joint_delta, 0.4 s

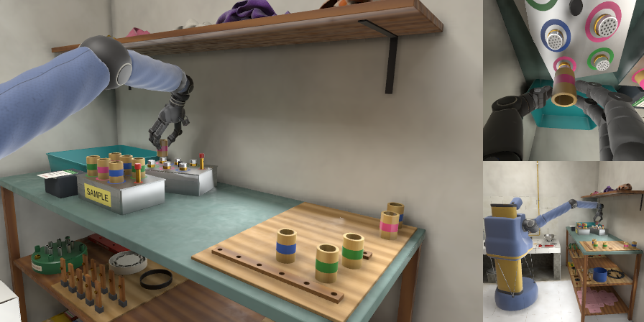R joints -40 133 -9 43 -4 71 19, 854 -943 170, 43 19 -88, -40 92 0, 35, tips 0 -30 176, 15 29 178, -15 27 178. Torso joints 390. Base. Camera -521 -526 372, 85 -49 -19, -49 -87 2

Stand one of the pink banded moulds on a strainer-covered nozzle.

R496494501517502480497485t500511497i500490498m500492498 B500500500
